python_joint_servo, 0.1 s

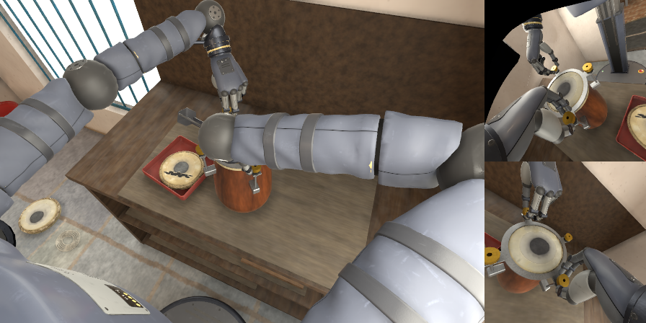R joints 111 26 -109 123 65 -84 111, 470 -63 300, 0 0 -100, 98 -19 0, 22, tips 15 26 125, 24 62 126, 6 65 126, -10 43 56, -22 42 51. L joints 88 9 -78 33 116 -104 -102, 611 80 300, 0 0 -100, 66 75 0, 23, tips 15 -27 125, 25 -65 126, 7 -65 126, -10 -43 56, -22 -42 51. Torso joints 745. Base. Camera 143 -209 789, 53 29 -80, 43 -90 -4
right.servo_j([1.930, 0.460, -1.902, 2.154, 1.128, -1.459, 1.945])
right.gripper.move(0.022)
right.move_thumb(0.015, 0.026, 0.125)
right.move_index(0.024, 0.062, 0.126)
right.move_middle(0.006, 0.065, 0.126)
right.move_ring(-0.010, 0.043, 0.056)
right.move_little(-0.022, 0.042, 0.051)
left.servo_j([1.532, 0.149, -1.367, 0.567, 2.017, -1.816, -1.778])
left.gripper.move(0.023)
left.move_thumb(0.015, -0.027, 0.125)
left.move_index(0.025, -0.065, 0.126)
left.move_middle(0.007, -0.065, 0.126)
left.move_ring(-0.010, -0.043, 0.056)
left.move_little(-0.022, -0.042, 0.051)
torso.move(0.745)
base.move(0.000, 0.000, 0.000)

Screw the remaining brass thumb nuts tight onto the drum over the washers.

right.servo_j([1.941, 0.521, -1.920, 2.185, 1.088, -1.346, 1.792])
right.gripper.move(0.027)
right.move_thumb(0.015, 0.024, 0.125)
right.move_index(0.024, 0.064, 0.126)
right.move_middle(0.006, 0.067, 0.125)
right.move_ring(-0.010, 0.044, 0.055)
left.servo_j([1.508, 0.243, -1.342, 0.733, 2.023, -1.697, -1.577])
left.gripper.move(0.026)
left.move_thumb(0.015, -0.025, 0.124)
left.move_middle(0.007, -0.066, 0.125)
left.move_ring(-0.011, -0.043, 0.056)
left.move_little(-0.021, -0.042, 0.051)
